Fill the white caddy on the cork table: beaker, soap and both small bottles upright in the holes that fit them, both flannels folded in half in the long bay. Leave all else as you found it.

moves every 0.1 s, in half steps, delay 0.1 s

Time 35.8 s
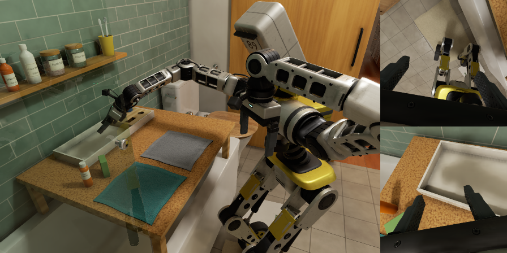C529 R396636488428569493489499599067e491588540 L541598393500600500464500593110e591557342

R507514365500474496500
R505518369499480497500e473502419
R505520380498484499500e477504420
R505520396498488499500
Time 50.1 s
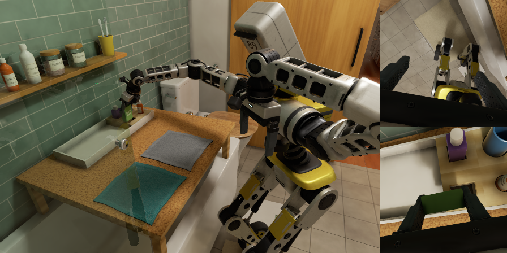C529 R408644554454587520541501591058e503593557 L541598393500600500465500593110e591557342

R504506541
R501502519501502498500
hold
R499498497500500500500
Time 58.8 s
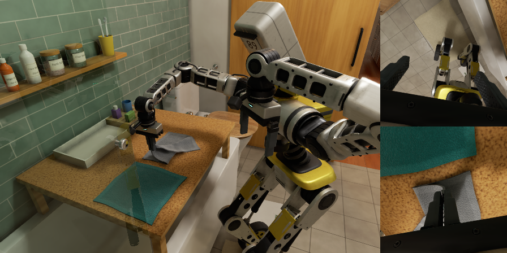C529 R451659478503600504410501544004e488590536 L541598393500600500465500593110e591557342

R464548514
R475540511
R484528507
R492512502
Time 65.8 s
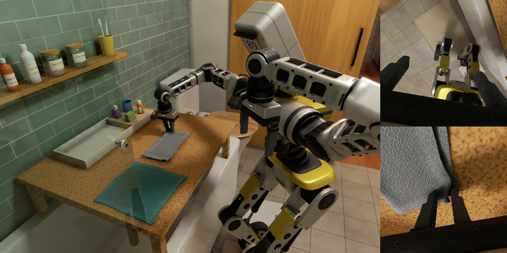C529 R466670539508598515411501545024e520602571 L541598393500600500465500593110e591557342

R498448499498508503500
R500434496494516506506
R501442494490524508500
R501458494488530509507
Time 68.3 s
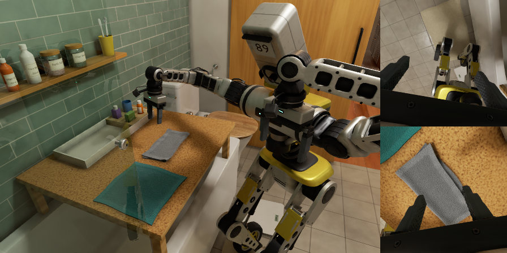C529 R453638507491599492433500574063e504606558 L556598385500600500445500584110e618557347

B500500544
R499500502 B500500528
B500500511
R500500504
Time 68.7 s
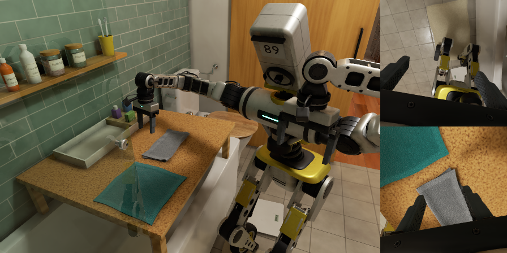C529 R447638485492599491421500562063e491606546 L568598381500600500433500574110e633557352

hold
hold
hold
R501504498499506502500
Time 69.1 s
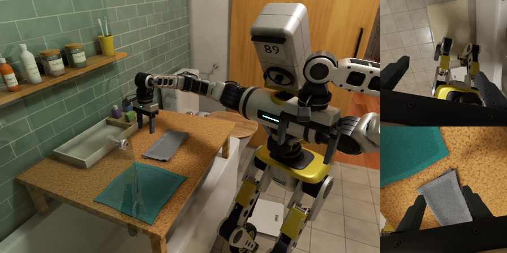C529 R447638485492599491421500562063e491606546 L568598381500600500432500574110e633557352

R504510498495512504500
R505520496490522508500
R506530494488534512500
R506530494491542520500
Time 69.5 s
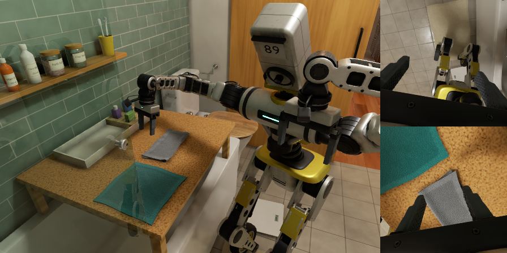C529 R447640485488598488428499569063e493608548 L568598381500600500432500574110e633557352

R502524497492548525500
R501520498494550526500
R501520498494550526500e514510508
R503522499494550526500e506510501
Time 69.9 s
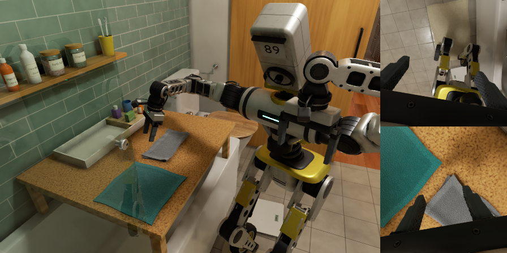C529 R448646484467594490456494590063e499611551 L568598381500600500432500574110e633557352

R504524500494550526500
R503524502494550526500
R503524502494550526500
R503522502494552526500
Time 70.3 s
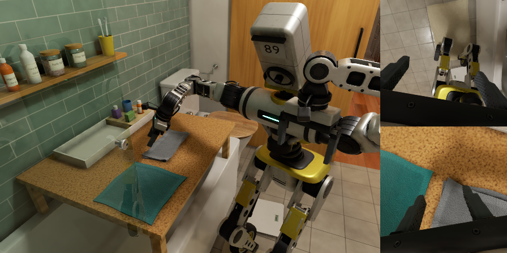C529 R449651484447585502494493600063e499612551 L568598381500600500432500574110e633557352

R505522503494550526500
R508528502498546524500
R512534500502540520500
R510530499502528513500
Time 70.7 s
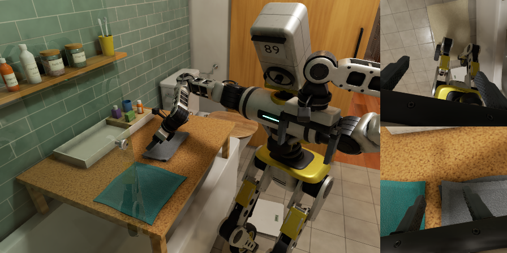C529 R450656484435573522530499595063e489606544 L568598381500600500432500574110e633557352

R507520500500516507500
R503510502501508503500
hold
hold
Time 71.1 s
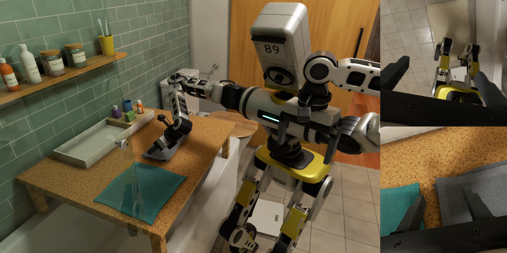C529 R452661484434568532544500590063e481603536 L568598381500600500432500574110e633557352

R500500500500500500500
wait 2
R502510501
R503522502
R502534504
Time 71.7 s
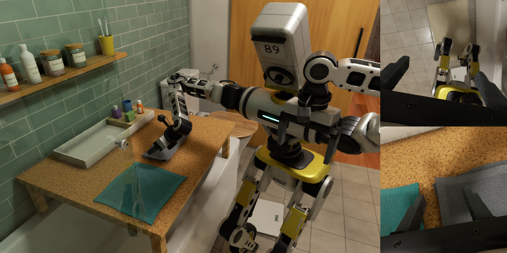C529 R452662485434568532544500590063e481603535 L568598381500600500432500574110e633557352

R501540503
R501536503e494508490
R500526500e497510494
Re500506496
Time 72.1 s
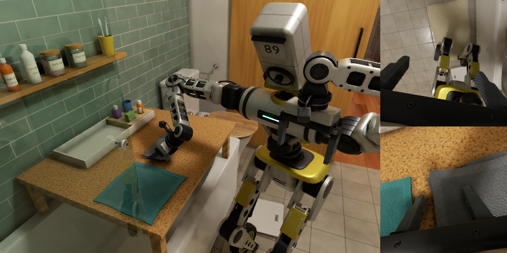C529 R452669485434568532544500590063e479604533 L568598381500600500432500574110e633557352

R500504500
hold
hold
hold
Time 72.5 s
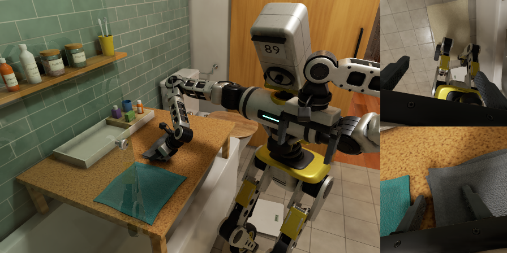C529 R452670485434568533544500590063e479605533 L568598381500600500432500574110e633557352

R500504500498500499460
R500504500498500499460
R500504500498500499460
R500504500498500499490
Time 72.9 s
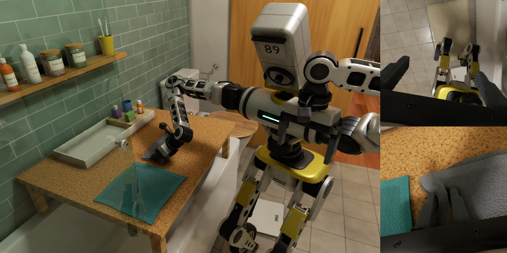C529 R452670485434568533544499590013e479605533 L568598381500600500432500574110e633557352

R500504500498500499494
R500504500498500499493
R500506500498500499494
R500506500500500500495
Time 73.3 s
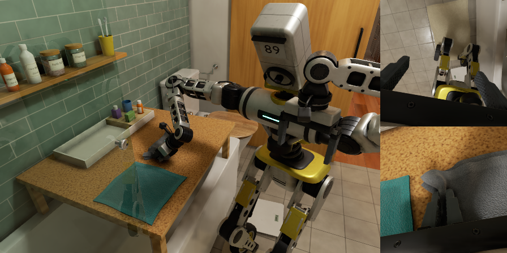C529 R452670485434568533544500590010e479605533 L568598381500600500432500574110e633557352

R500504500500500500495
R500504500499500497495
hold
hold
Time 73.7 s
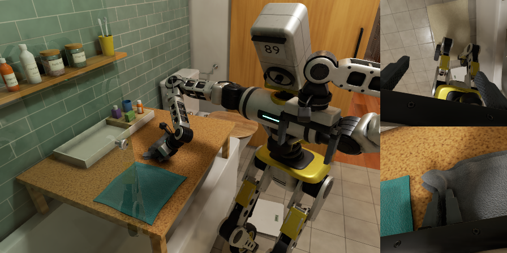C529 R452670485434568533544500590009e479605533 L568598381500600500432500574110e633557352

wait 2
R500492507
R500476516
R498454531
R496434546
